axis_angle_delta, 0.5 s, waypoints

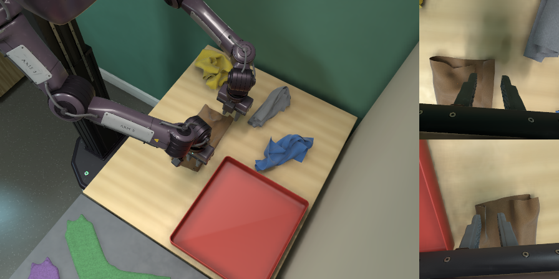R 493 -75 853, -7 1 -100, -100 1 7, 25. L 505 142 858, -8 0 -100, 100 0 -8, 36. Base. Camera 799 -510 1957, -24 42 -88, 85 53 2

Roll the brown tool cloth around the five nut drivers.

right position: 1.4 0.0 0.4; rotation: -0.22 0.95 0.22 1.0; gripper: 3.5
left position: -0.1 0.0 -0.1; rotation: -0.90 0.43 -0.04 0.2
base: 0.0 0.0 0.0
